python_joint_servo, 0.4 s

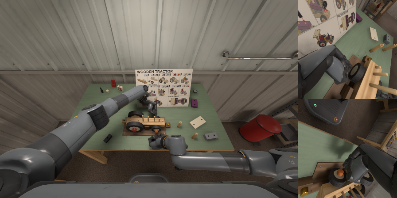R joints 23 56 -85 125 -1 -40 -58, 374 -40 867, 83 17 -54, -51 62 -60, 0, tips 24 44 81, 24 48 124, 6 44 75, -13 40 67. L joints 56 11 -59 40 101 -68 2, 531 -45 859, -77 -29 -57, -60 62 49, 0, tips 23 -44 81, 23 -47 124, 6 -44 75, -13 -40 67. Torso joints 777. Base. Head 0 50. Camera 127 0 1527, 64 0 -77, 0 -100 0
right.servo_j([0.397, 0.975, -1.489, 2.179, -0.012, -0.703, -1.018])
right.gripper.move(0.000)
right.move_thumb(0.024, 0.044, 0.081)
right.move_index(0.024, 0.048, 0.124)
right.move_middle(0.006, 0.044, 0.075)
right.move_ring(-0.013, 0.040, 0.067)
left.servo_j([0.975, 0.199, -1.037, 0.695, 1.765, -1.181, 0.043])
left.gripper.move(0.000)
left.move_thumb(0.023, -0.044, 0.081)
left.move_index(0.023, -0.047, 0.124)
left.move_middle(0.006, -0.044, 0.075)
left.move_ring(-0.013, -0.040, 0.067)
torso.move(0.777)
base.move(0.000, 0.000, 0.000)
head.move(0.002, 0.873)

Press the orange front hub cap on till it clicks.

right.servo_j([0.424, 0.972, -1.485, 2.165, 0.022, -0.693, -1.026])
right.move_thumb(0.024, 0.044, 0.080)
right.move_index(0.023, 0.047, 0.124)
left.servo_j([0.974, 0.200, -1.038, 0.696, 1.765, -1.180, 0.044])
left.move_thumb(0.024, -0.044, 0.080)
left.move_index(0.023, -0.046, 0.123)
left.move_ring(-0.013, -0.041, 0.067)
head.move(0.002, 0.874)
